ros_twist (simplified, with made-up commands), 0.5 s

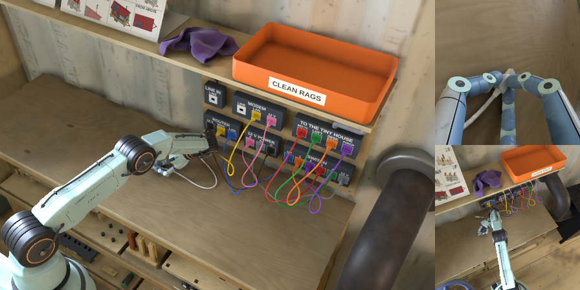R 552 28 20, -34 74 -58, 72 60 35, 9, tips 0 -16 146, 6 4 143, -11 8 145. Base. Camera -338 -801 1298, 61 38 -70, 52 -85 0

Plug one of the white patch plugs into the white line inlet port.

twist: {linear: {x: -0.016, y: -0.013, z: 0.117}, angular: {x: 0.05, y: 0.02, z: -0.11}}
gripper: {position: 0.000}
thumb: {thumb_x: 0.000, thumb_y: 0.000, thumb_z: 0.000}
index: {index_x: -0.002, index_y: 0.000, index_z: 0.000}
middle: {middle_x: 0.002, middle_y: -0.001, middle_z: 0.000}
cmd_vel: {linear: {x: 0.000, y: 0.000}, angular: {z: 0.000}}
